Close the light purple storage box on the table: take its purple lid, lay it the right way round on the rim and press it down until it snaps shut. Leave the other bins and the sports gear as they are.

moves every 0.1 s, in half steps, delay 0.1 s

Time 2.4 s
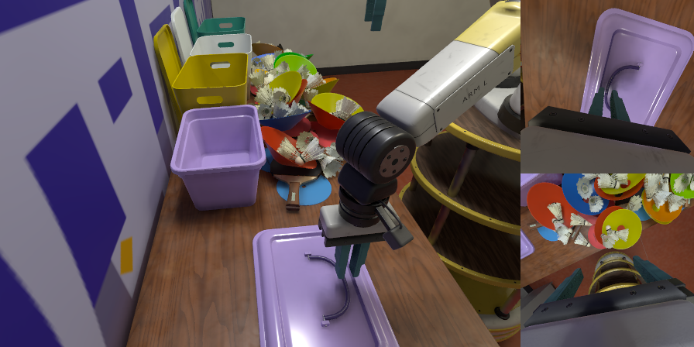C537 R578549476500600500515500599110e661466504 L537623333500600501400500492016e610517366

L500508500
hold
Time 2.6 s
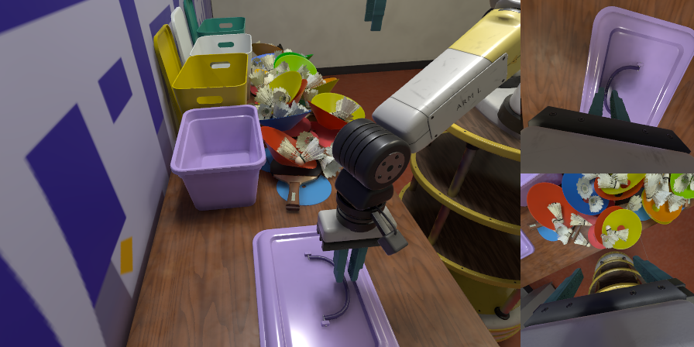C537 R578549476500600500515500599110e661466504 L536625333500600500400500493016e609519366

hold
hold
hold
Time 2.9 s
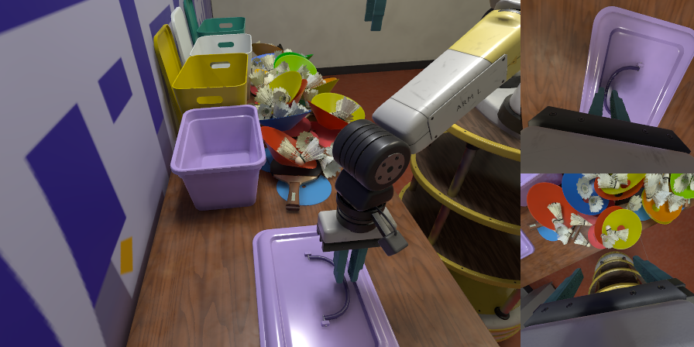C537 R578549476500600500515500599110e661466504 L536625332500600500400500493016e609520366

L504496503
hold
L504496503
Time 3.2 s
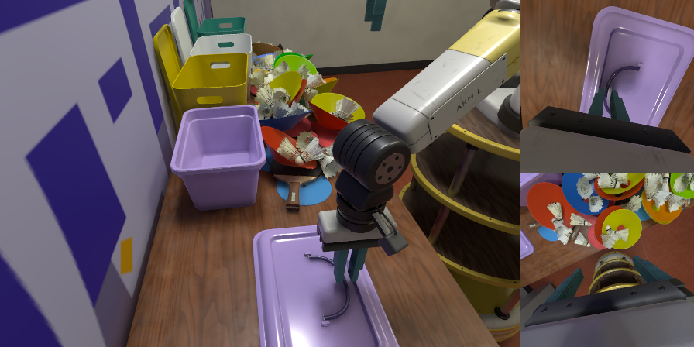C537 R578549476500600500515500599110e661466504 L536625333500600500400500493016e609519366

hold
hold
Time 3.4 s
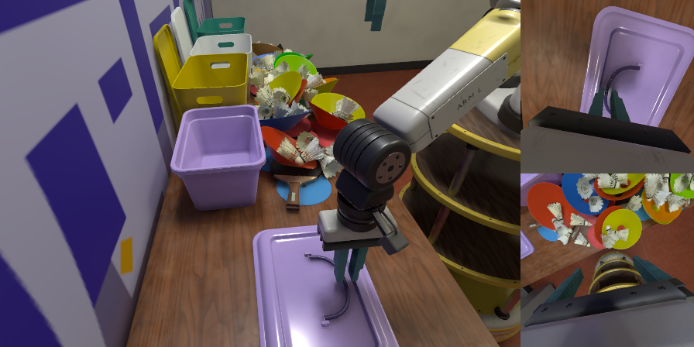C537 R578549476500600500515500599110e661466504 L536625333500600500400500493016e609519366

hold
L502506500500500502500
L500516498
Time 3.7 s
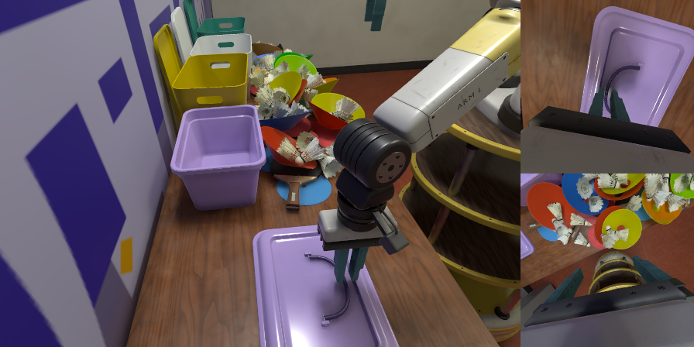C537 R578549476500600500515500599110e661466504 L536625333500600500400500493016e609519366

L500518498
L502514500
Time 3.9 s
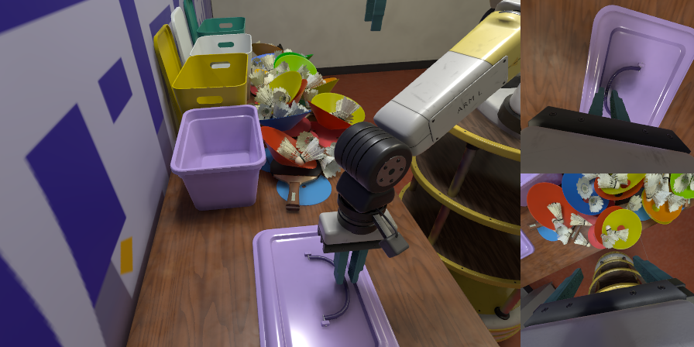C537 R578549476500600500515500599110e661466504 L536627332500600500400500493016e609520366

L504510503
L502508502
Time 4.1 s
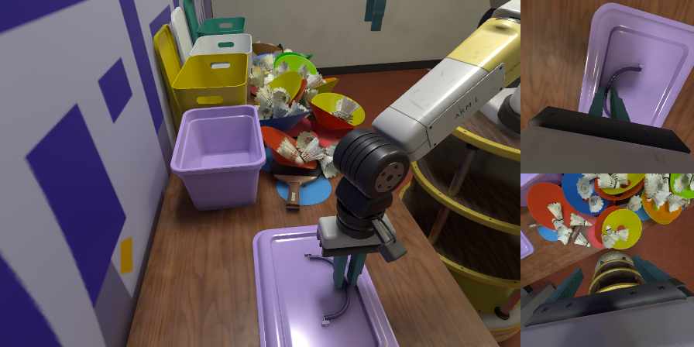C537 R578549476500600500515500599110e661466504 L536629332500600500400500493016e608521366

L502504502
hold
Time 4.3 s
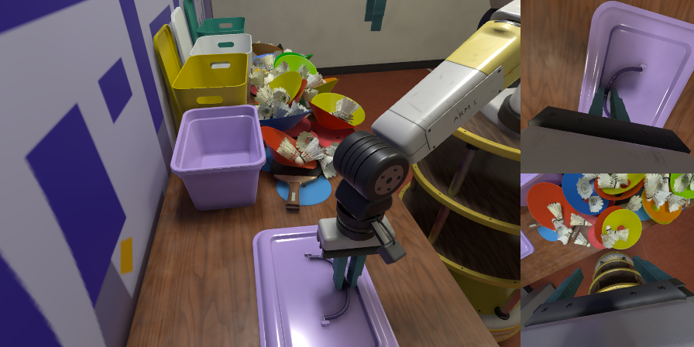C537 R578549476500600500515500599110e661466504 L536630332500600500400500493015e608522366

hold
L504500501500500500485
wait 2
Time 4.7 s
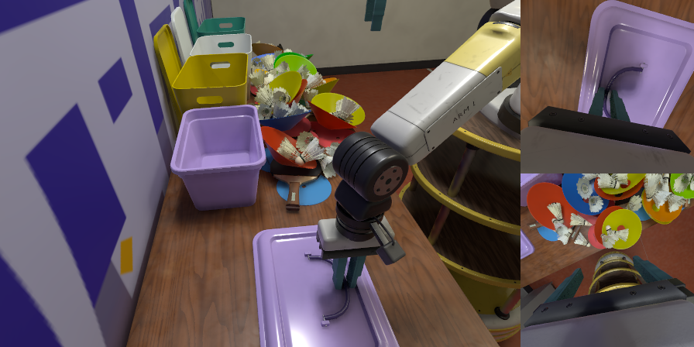C537 R578549476500600500515500599110e661466504 L536630332500600500400500493015e608522366

hold
hold
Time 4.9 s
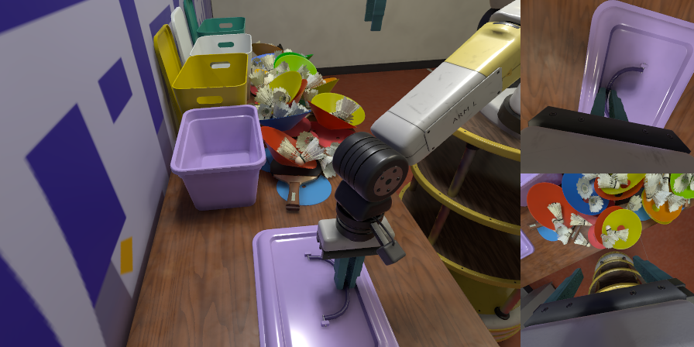C537 R578549476500600500515500599110e661466504 L536630332500600500400500493010e608522366

hold
L502500500500500502500
L500502500500500514500
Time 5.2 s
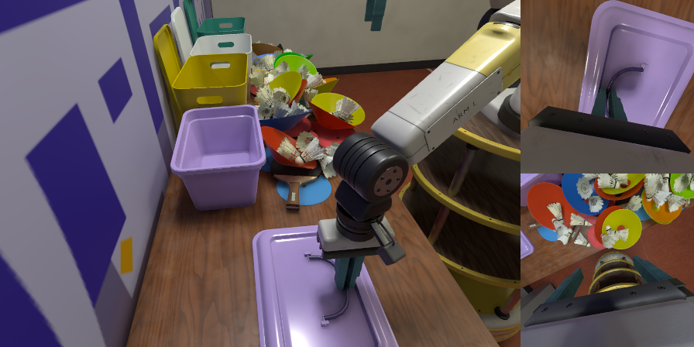C537 R578549476500600500515500599110e661466504 L536630332500600500400500493009e608522365

L500502500498500526500
L502502502497500530500
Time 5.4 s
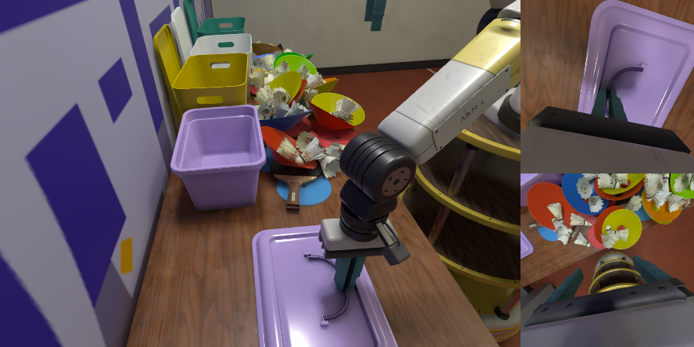C537 R579549476500600500515500599110e661466504 L536630332493600500400493493009e610520365

L502500502499500528500
L502500502499500518500
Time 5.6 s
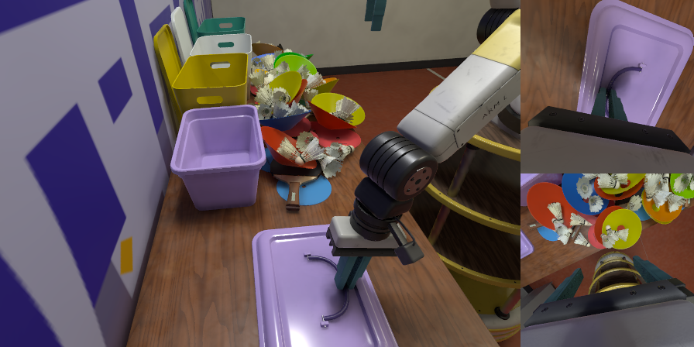C537 R579549476500600500515500599110e661466504 L536630332482598498402482493009e614515363

hold
hold
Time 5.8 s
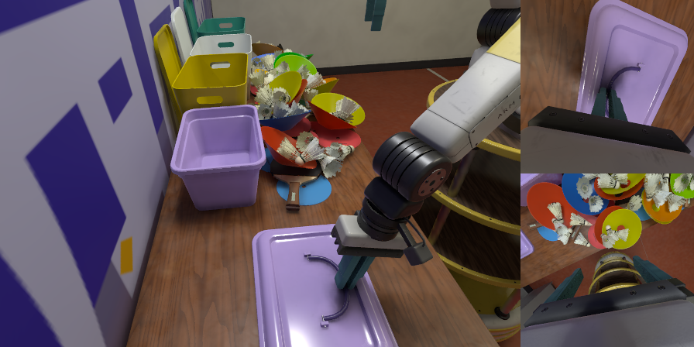C537 R579549476500600500515500599110e661466504 L536630332478597498403477493009e617512362

hold
L502492502
L504480503
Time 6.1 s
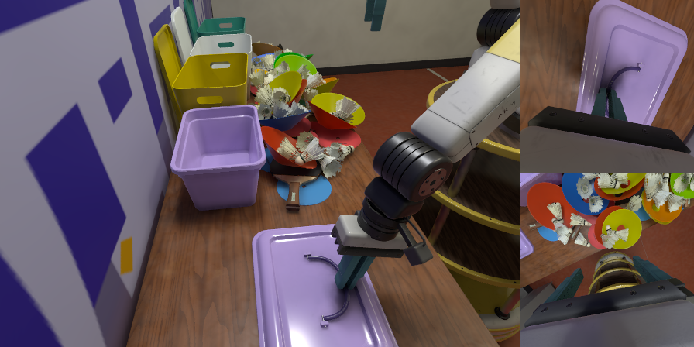C537 R578549476500600500515500599110e661466504 L536630332478597498403478493009e617512362

L502458502
L500440502
